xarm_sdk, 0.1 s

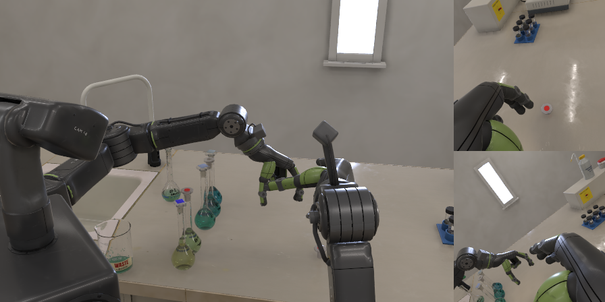R 435 -110 1282, -5 94 -34, 100 7 3, 96, tips 15 -12 123, 21 106 124, 4 106 125, -13 107 122, -28 104 102. L 607 142 1073, -13 -30 -94, -98 19 7, 77, tips 15 -1 124, 24 -93 126, 7 -93 126, -10 -40 66, -21 -39 60. Camera -63 -669 1641, 50 78 -39, 84 -54 -1
right.set_servo_cartesian([434.7, -110.5, 1281.7, 175.7, -70.3, 97.9])
right.set_gripper_position(850)
right.move_thumb(14.9, -12.0, 123.1)
right.move_index(21.1, 105.6, 124.2)
right.move_middle(3.9, 106.3, 125.3)
right.move_ring(-12.6, 106.7, 121.6)
right.move_little(-28.2, 104.3, 102.2)
left.set_servo_cartesian([607.0, 142.4, 1072.7, 175.8, -18.7, -99.7])
left.set_gripper_position(683)
left.move_thumb(14.9, -0.7, 124.5)
left.move_index(24.2, -92.7, 125.6)
left.move_middle(6.7, -93.0, 125.6)
left.move_ring(-9.6, -40.5, 65.9)
left.move_little(-20.9, -38.8, 59.7)

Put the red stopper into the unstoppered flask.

right.set_servo_cartesian([434.7, -110.9, 1281.0, 175.6, -70.3, 98.0])
left.set_servo_cartesian([621.1, 107.9, 1030.3, 174.3, -16.6, -104.8])
left.set_gripper_position(682)
left.move_thumb(15.0, -0.8, 124.5)
left.move_index(24.1, -92.6, 125.6)
left.move_middle(6.7, -92.8, 125.6)
left.move_little(-20.7, -38.8, 59.7)
